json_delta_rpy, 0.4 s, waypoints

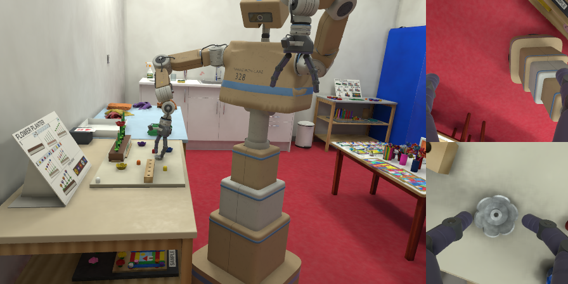R 341 -363 51, 19 -6 -98, -29 -96 0, 55, tips 0 -36 146, 0 36 146. L 416 380 475, 0 0 -100, 0 -100 0, 126, tips 0 75 146, 0 -74 147. Base. Camera 1336 860 562, -73 -63 -27, -67 74 5

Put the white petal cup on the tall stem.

{"right": {"position": {"x": 0.3, "y": 0.2, "z": -11.4}, "rotation": {"roll": 0.0, "pitch": -0.1, "yaw": 0.0}, "grip": 0.38, "thumb": {"thumb_x": 0.0, "thumb_y": 3.5, "thumb_z": 0.1}, "index": {"index_x": 0.0, "index_y": -4.0, "index_z": 0.0}}, "left": {"position": {"x": 0.2, "y": 0.2, "z": -0.1}, "rotation": {"roll": 0.1, "pitch": 0.0, "yaw": 0.0}}}
